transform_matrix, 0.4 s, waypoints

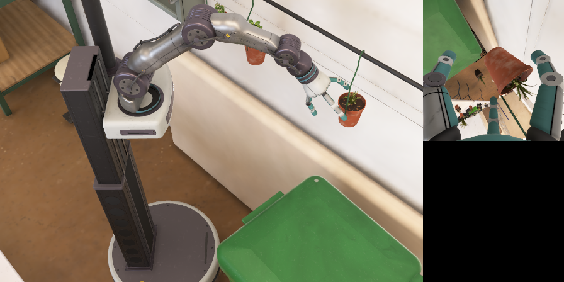R 630 -102 1307, 60 -11 -79, 78 -15 61, 117, tips 0 -65 123, 56 33 123, -56 32 123. Camera 390 -1093 2403, -7 62 -78, 100 4 -6
matrix: 0.185 0.780 0.598 0.630 0.983 -0.150 -0.109 -0.102 0.004 0.608 -0.794 1.307; gripper: 0.117; thumb: 0.000 -0.065 0.123; index: 0.056 0.033 0.123; middle: -0.056 0.032 0.123

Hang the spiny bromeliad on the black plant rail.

matrix: 0.186 0.834 0.519 0.556 0.983 -0.160 -0.094 -0.089 0.005 0.527 -0.850 1.314; gripper: 0.116
